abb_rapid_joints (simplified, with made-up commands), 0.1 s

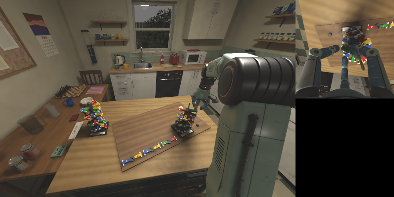R joints 43 17 88 4 70 -99, 370 -339 1151, 0 -1 -100, 58 81 -1, 32, tips 0 -24 146, 21 12 146, -21 12 146. Torso joints 303. Base. Head -25 35. Camera 51 173 1573, 75 -35 -57, -42 -91 0
MoveAbsJ [43.4,17.4,88.1,4.0,69.9,-98.9], v10, fine, tool0;
g_MoveTo 32.1;
Set_thumb [0.0,-23.9,146.1];
Set_index [20.9,12.2,146.1];
Set_middle [-20.9,11.9,145.9];
Set_torso [302.6];
Set_base [0.0,0.0,0.0];
Set_head [-25.0,34.6];

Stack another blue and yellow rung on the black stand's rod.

MoveAbsJ [43.8,13.9,92.4,4.0,69.2,-92.3], v200, fine, tool0;
g_MoveTo 32.7;
Set_thumb [0.0,-24.2,146.1];
Set_index [20.8,12.3,146.3];
Set_middle [-20.9,12.2,146.0];
Set_base [-0.2,0.0,0.0];
Set_head [-24.8,34.6];
